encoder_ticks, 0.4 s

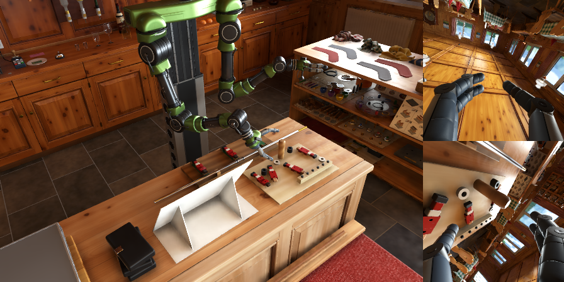R joints -25 10 103 3 -79 -70, 565 103 1005, 28 83 -49, -42 56 71, 125, tips 0 -71 146, 12 70 146, -12 71 147. L joints 51 -10 136 2 -38 -77, 456 544 1242, 97 19 13, -16 96 -21, 31, tips 0 25 146, 12 -24 147, -12 -24 147. Torso joints 690. Base. Camera 1492 -835 1967, -69 44 -58, 57 82 -6
1769,2156,3223,2077,1148,1250,125,0,-71,146,12,70,146,-12,71,147,2633,1933,3601,2072,1611,1168,31,0,25,146,12,-24,147,-12,-24,147,690,0,0,2048

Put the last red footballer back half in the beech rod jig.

1777,2222,3134,1993,1192,781,125,0,-71,146,12,71,147,-12,71,147,2634,1933,3601,2072,1612,1168,31,0,25,146,12,-24,147,-12,-24,147,690,0,0,2048
